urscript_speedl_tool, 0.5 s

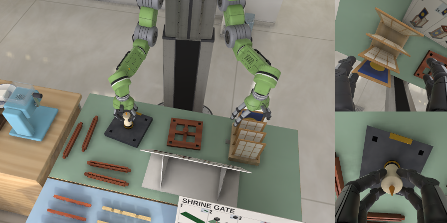R -193 1148 820, 0 100 0, 100 0 -10, 16, tips 19 -15 146, 18 18 146, -18 16 146, -18 -14 146. L 357 1020 724, 0 100 0, -97 0 -23, 126, tips 18 74 147, 18 -74 147, -18 -74 147, -18 74 147. Base. Camera 2031, 0 80 59, 100 0 0

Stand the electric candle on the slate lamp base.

speedl(in_tool([0.002, 0.000, 0.010, 0.00, 0.00, 0.00]), a=5) # right
rq_move(252) # right
set_thumb([0.000, 0.000, 0.000]) # right
set_index([0.000, 0.000, 0.000]) # right
set_middle([0.000, 0.000, 0.000]) # right
set_ring([0.000, 0.000, 0.000]) # right
speedl(in_tool([0.000, 0.000, 0.000, 0.00, 0.00, 0.00]), a=5) # left
rq_move(0) # left
set_thumb([0.000, 0.000, 0.000]) # left
set_index([0.000, 0.000, 0.000]) # left
set_middle([0.000, 0.000, 0.000]) # left
set_ring([0.000, 0.000, 0.000]) # left
set_base([0.000, 0.000, 0.000])
